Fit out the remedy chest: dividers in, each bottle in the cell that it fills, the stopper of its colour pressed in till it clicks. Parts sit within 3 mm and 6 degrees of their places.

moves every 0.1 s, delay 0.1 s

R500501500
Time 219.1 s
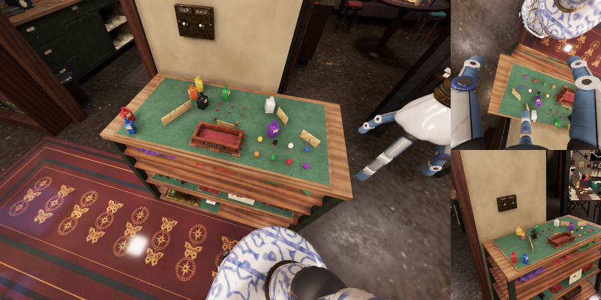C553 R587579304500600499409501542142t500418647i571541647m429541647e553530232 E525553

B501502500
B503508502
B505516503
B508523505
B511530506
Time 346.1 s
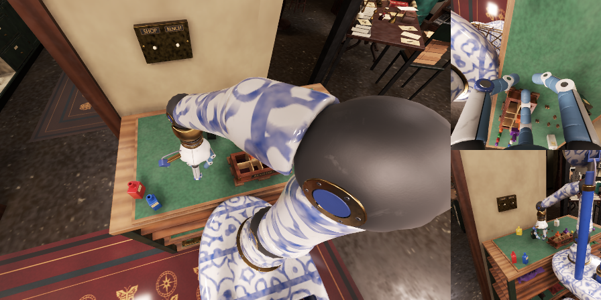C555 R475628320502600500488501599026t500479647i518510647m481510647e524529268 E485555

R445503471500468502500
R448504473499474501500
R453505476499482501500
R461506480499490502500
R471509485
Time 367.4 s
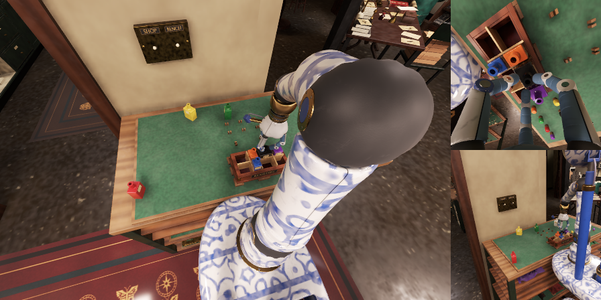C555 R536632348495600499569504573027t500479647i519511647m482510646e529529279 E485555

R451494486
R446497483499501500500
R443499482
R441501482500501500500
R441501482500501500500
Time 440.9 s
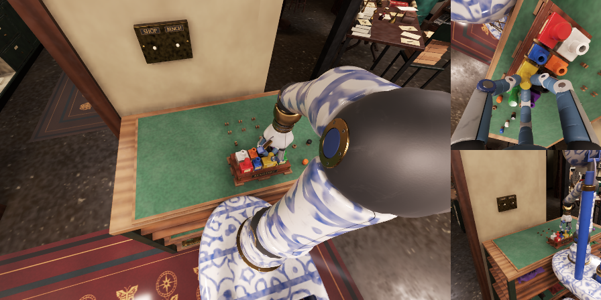C555 R541632339501600500474500597019t500482646i515509646m485509647e531529270 E485555

R517482508t500498499i502501499
R532489516t500498500i503501500m497502500
R544495522t500498501i503501501
R550498525i502501501m498501501
R554499526
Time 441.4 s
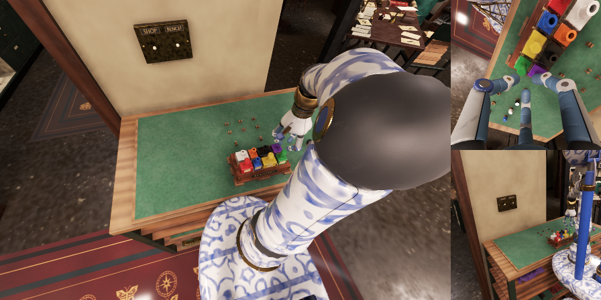C555 R557625346500600500474500597025t500479646i518510646m482510646e531529275 E485555

R556501527
R556502527
R556502527
R556501527
R557502527
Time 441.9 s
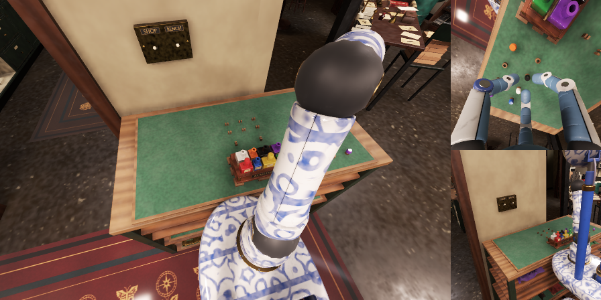C555 R587624361500600499474501597027t500479646i518510646m481511647e535535301 E485555

R556505527
R555509526
R549514524e533534532
R543518521
R533522517
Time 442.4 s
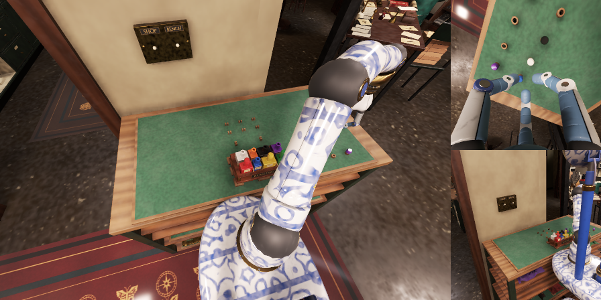C555 R616628374500600499474501597027t500479646i518510646m481511647e552552323 E485555

R525526513
R518529509
R512532506
R507530504
R502524502
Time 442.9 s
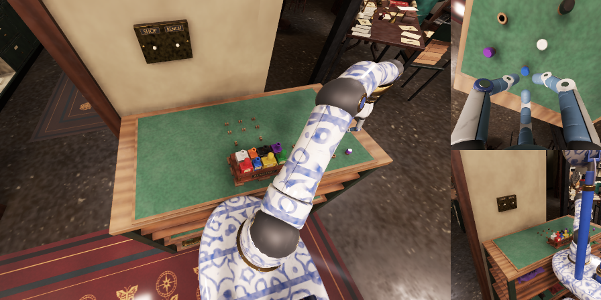C555 R627643380500600499474501597027t500479646i518510646m481511647e563566331 E485555

R500514500
hold
R500502499
hold
hold
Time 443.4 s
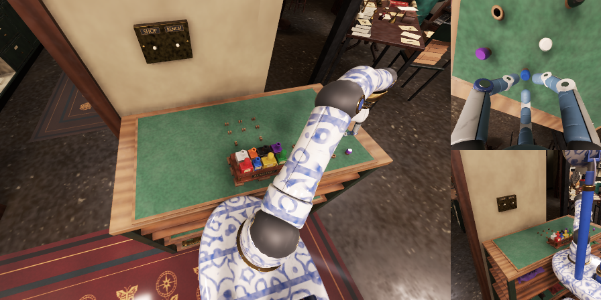C555 R628648380500600500474500597027t500479646i518510646m481511647e564568332 E485555

hold
R500507500t500497500i502502500m498501500
R500515499
R500517499t500498500
R500515499
R500510500
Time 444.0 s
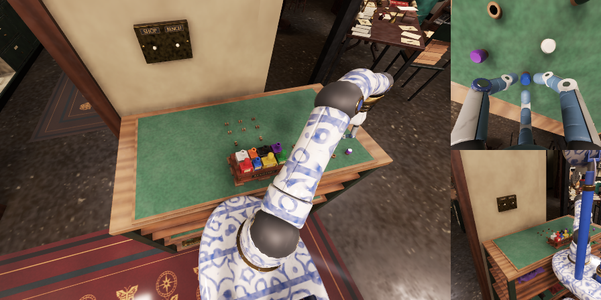C555 R628652380500600500474500597031t500476646i520512646m480512647e565569333 E485555

hold
hold
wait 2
Rt500505500i496498500m505497500
hold
Ri496498500
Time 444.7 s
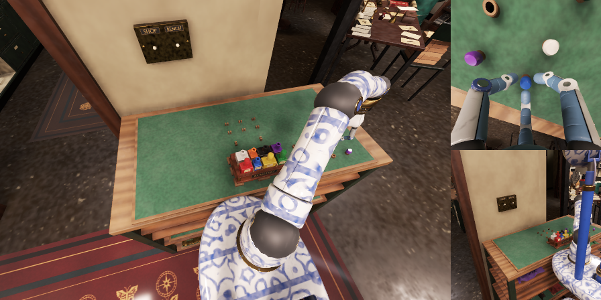C555 R628655380500600500474500597030t500477646i520512646m480511647e565570333 E485555

Rt500505500i496497500m505497500
Ri496497500m505497500
Rt500505500m505497500
Rt500501500i499499500m502499499
Rt500506497i492495496m509495495
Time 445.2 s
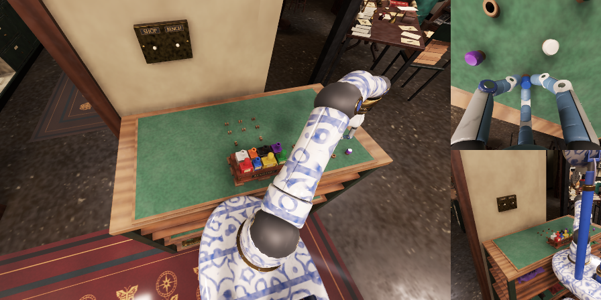C555 R628655380500600500474500597018t500483647i515509647m486508648e565570333 E485555

Rt500512494i485491491m516491490
Rt500515492i481489488m519489487
R500495499
R499485500
R498475499m518490489
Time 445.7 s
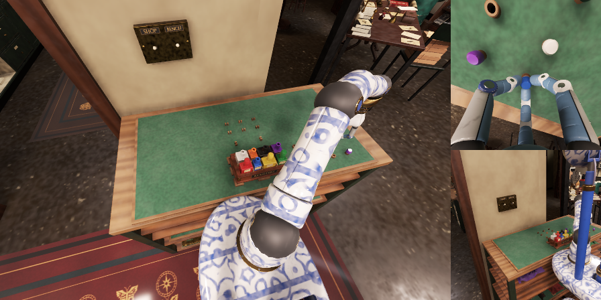C555 R628653380500600500474500597015t500484646i514508646m488507646e565570333 E485555

R498470498
R495467497
R491467496
R487469495e486483493
R483472493
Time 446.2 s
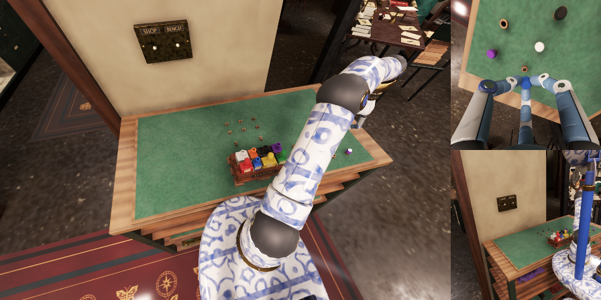C555 R625635378501600500474500597015t500484646i514508646m488507646e562562329 E485555

R476475489
R467476485
R458479481
R450485477
R445492475
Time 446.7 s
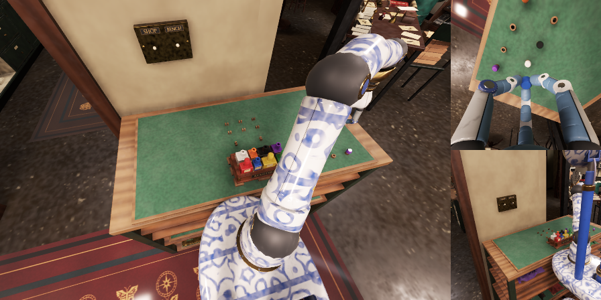C555 R607622370501600500474500597015t500484646i514508646m488507646e548547320 E485555

R444497474
R443500474m517490490
R443501474
R443502474
R442502474
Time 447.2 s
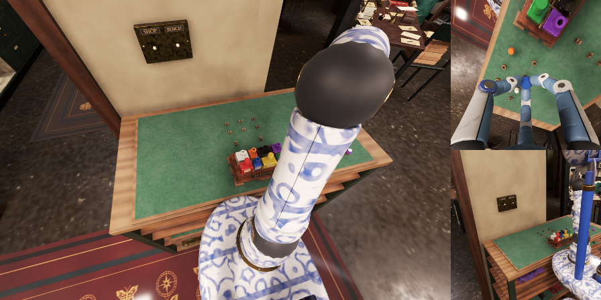C555 R576620356501600501474500597015t500484646i514508646m487507646e533533295 E485555

R443501475
R443502475
R445504475
R449505477
R455507480
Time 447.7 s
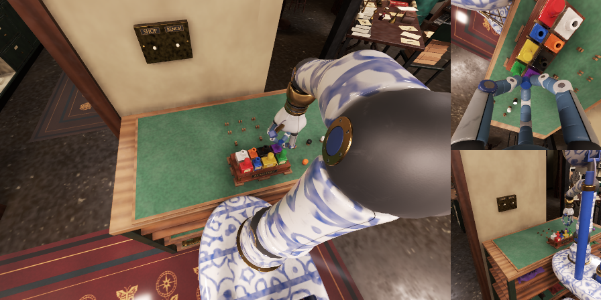C555 R545621343502600501474500597015t500484646i514508646m487507646e532529270 E485555

R462510483
R472513488
R483517493
R492516497
R497509499500500500500
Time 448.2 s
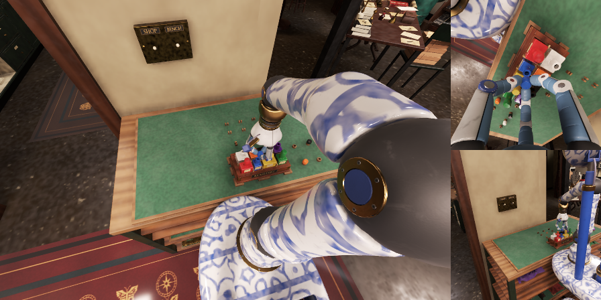C555 R530627336501600500474500597015t500484646i514508646m487507646e533529263 E485555

hold
hold
hold
hold
R501503500499500501500t500521487i474484481m525485481
R501506501t500527482i468481473m531481474
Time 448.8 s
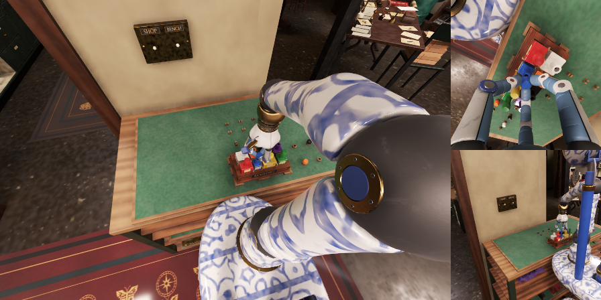C555 R530629336501600500474500597015t500484646i514508646m487507646e533529263 E485555

R500508502m532481473
R500509500i468480473
R500510500
R500511500
R500513500
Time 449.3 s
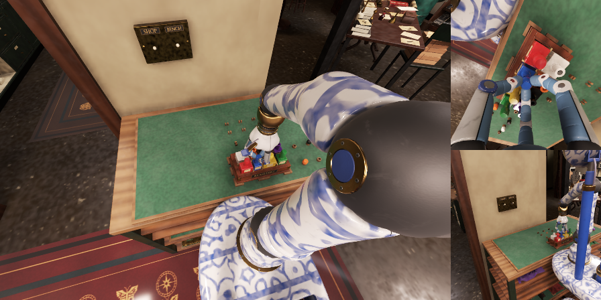C555 R530633336501600499474501597014t500486645i513509645m488507646e532529267 E485555

R500515500
R500515500t500526484i469481475m533481473
R500512500
R500507500
R500501500
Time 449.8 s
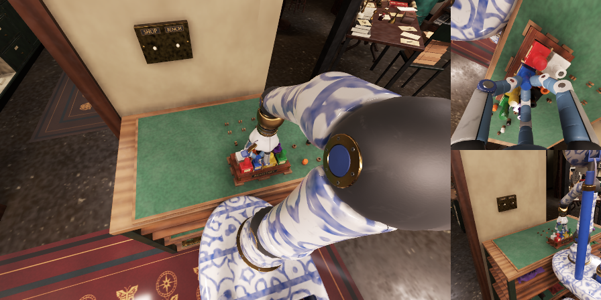C555 R530634336500600500474500597013t500485645i513508644m488507645e532529268 E485555

R500498500
R500497500
R500497500
hold
hold
